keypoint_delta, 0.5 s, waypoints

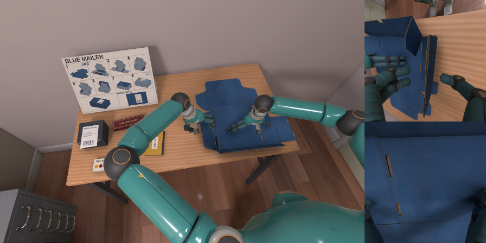R 294 883 482, -2 100 5, -99 -2 -12, 126, tips 0 -103 125, 12 102 129, -12 102 129. L 59 778 437, 40 92 5, -91 40 -10, 53, tips 0 36 133, 12 -35 134, -12 -34 134. Base. Camera 880, -4 85 52, 100 5 0

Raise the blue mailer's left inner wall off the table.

R503514499499500500500501496t500510508i500493506m500506489 L484465572473500496471520496t500500499i500500500m500500500 B500500500
